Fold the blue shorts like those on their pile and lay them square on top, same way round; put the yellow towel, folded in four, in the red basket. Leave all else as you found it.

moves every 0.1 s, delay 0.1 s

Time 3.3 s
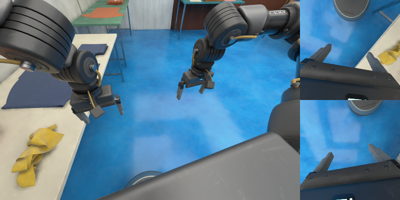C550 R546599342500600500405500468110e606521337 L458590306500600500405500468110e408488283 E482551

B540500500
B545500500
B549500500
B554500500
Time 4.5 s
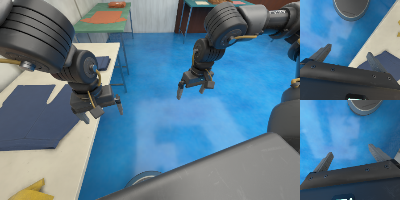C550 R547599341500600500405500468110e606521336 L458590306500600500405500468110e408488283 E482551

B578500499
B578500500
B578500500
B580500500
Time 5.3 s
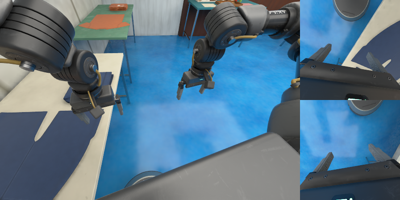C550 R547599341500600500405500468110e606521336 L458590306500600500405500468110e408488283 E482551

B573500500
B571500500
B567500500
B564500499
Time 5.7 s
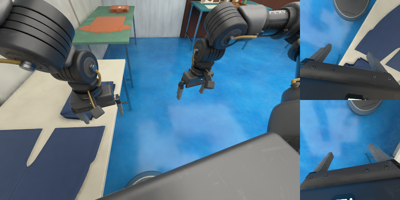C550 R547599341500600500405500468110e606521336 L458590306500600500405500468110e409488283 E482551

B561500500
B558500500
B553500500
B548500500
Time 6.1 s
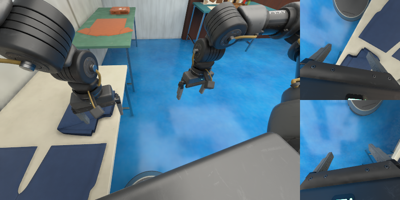C550 R547599341500600500405500468110e606521336 L458590306500600500405500468110e409488283 E482551

B543500500
B538500500
B534500500
B529500500
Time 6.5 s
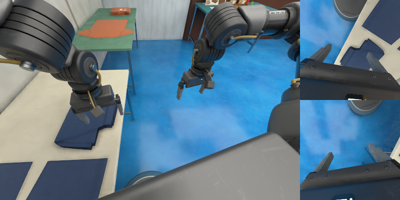C550 R547599341500600500405500468110e606521336 L458590306500600500405500468110e408488283 E482551

B524500500
B518500500
B512500500
B506500500
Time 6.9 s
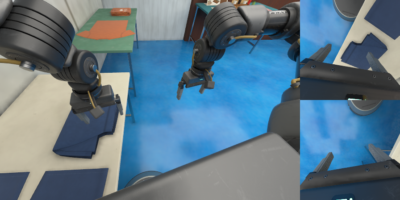C550 R547599341500600500405500468110e606521336 L458590306500600500405500468110e409488283 E482551

hold
hold
hold
hold
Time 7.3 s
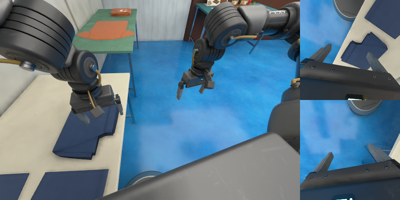C550 R547599341500600500405500468110e606521336 L458590306500600500405500468110e408488283 E482551

hold
B500500502
B500500507
B500500515
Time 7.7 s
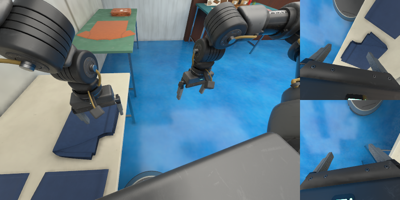C550 R546599341500600500405500468110e606521336 L458590306500600500405500468110e408488283 E482551

B500500525
R498500500 B500500533
B500500541
L498500499 B500500547
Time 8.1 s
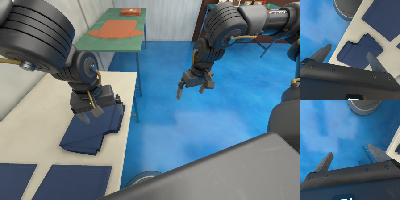C550 R546599341500600500405500468110e606521336 L458590306500600500405500468110e408488283 E482551

B500500555
R499499500 B500500561
B500500568
B500500573
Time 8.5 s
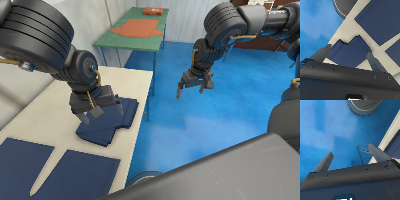C550 R546599342500600500405500468110e605521336 L458590305500600500405500468110e408488283 E482551

B500500578
B500500580
B500500584
B500500586
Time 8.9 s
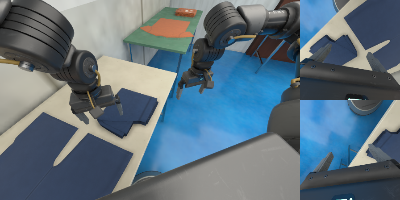C550 R546599342500600500405500468110e605521336 L458590305500600500405500468110e408488283 E482551

R499500500 B500500588
B500500587
B500500588
B500500587
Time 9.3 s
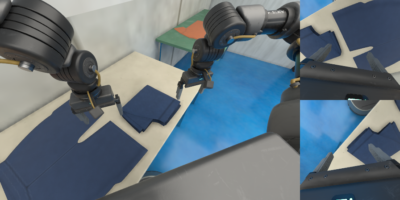C550 R546599342500600500405500468110e605521336 L458590305500600500405500468110e408488283 E482551

B500500584
B500500581
B500500578
R501500499 B500500574
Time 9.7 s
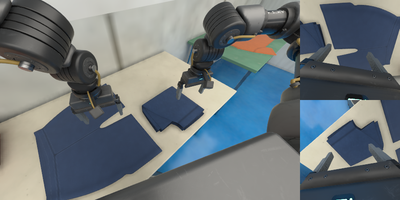C550 R546599342500600500405500468110e605521337 L458590305500600500405500468110e408488283 E482551

B500500568
B500500562
B500500557
B500500550
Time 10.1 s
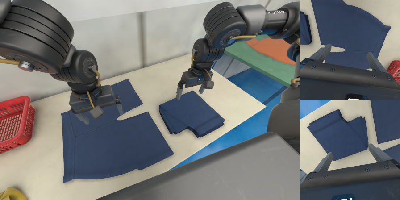C550 R546599342500600500405500468110e605521337 L458590305500600500405500468110e408488283 E482551

B500500542
B500500534
R502500500 L501500500 B500500526
B500500518
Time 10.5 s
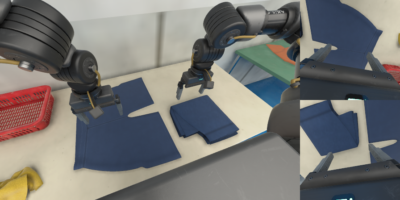C550 R546599342500600500405500468110e606521337 L458590306500600500405500468110e408488283 E482551

R502500499 L502500500 B500500509
B505500503
B518500500
B535500499
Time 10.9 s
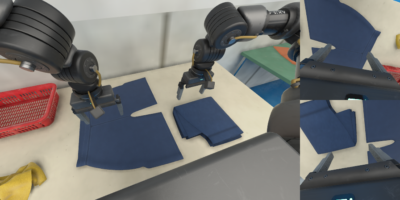C550 R546599342500600500405500468110e605522338 L458590306500600501405500468110e408489285 E482551

B547500499
L497503507 B551500499
B545500500
B533500500
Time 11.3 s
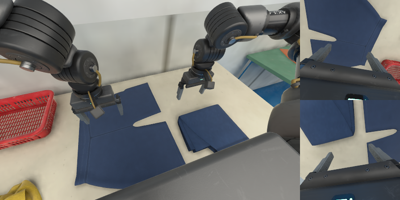C551 R547599341500600499405500468110e607521334 L459591305500600499405500468110e409488281 E482551

B516500500
hold
hold
hold
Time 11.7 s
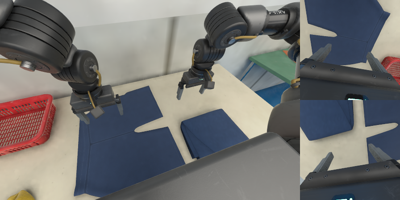C550 R547599342500600500405500468110e606522337 L458590306500600500405500468110e408489284 E482551

hold
hold
hold
hold
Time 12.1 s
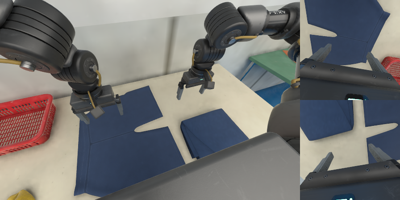C550 R547599341500600500405500468110e606521336 L458590306500600500405500468110e409488283 E482551

R500499499
hold
hold
E508503
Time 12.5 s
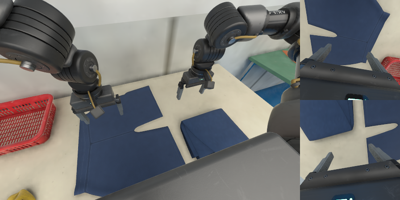C550 R547599341500600500405500468110e606521336 L458590306500600500405500468110e408488283 E482551

E530512
E556523
E571529
E564526
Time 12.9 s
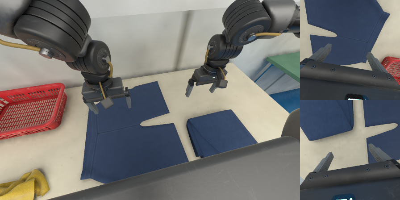C554 R564598333500600500401500485110e622520318 L472589313500600500401500485110e418487299 E492555

hold
hold
hold
hold
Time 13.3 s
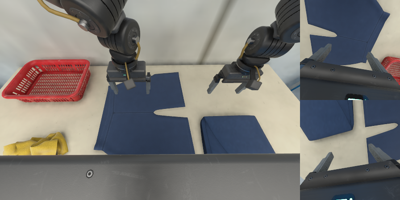C558 R578597324500600500400500499110e633519301 L483588317500600500400500499110e428486311 E500558

hold
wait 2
R497503506500496500460e496496503 L496504504500496500460
R494506512500492500460e490492507 L492508508500492500460
R491510519500488500460e484489511 L487512514500488500460
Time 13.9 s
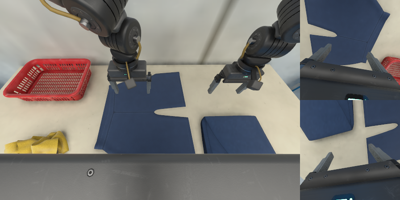C558 R577598326500600500400500496110e631518302 L482589318500600500400500496110e427488313 E500558

R489512524500486500460e481487513 L484514517500486500460
R489513527500484500462e479490515 L483517519500484500463
R489513528500483500500e480497517 L483517519500483500500
R489513528501483500500e481504518 L483517519500483500500
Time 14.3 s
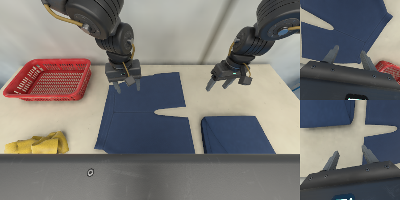C558 R573602335500600499403500475070e623514308 L476595325500600500403500475053e423493316 E500558

R489514527501483500500e481507518 L483517518500483500500
R488514527500483500500e481508518 L483517518501483500500
R488514528500483500500e481508517 L482517519501483500500
R488513528501483500500e480507516 L482516519500483500500
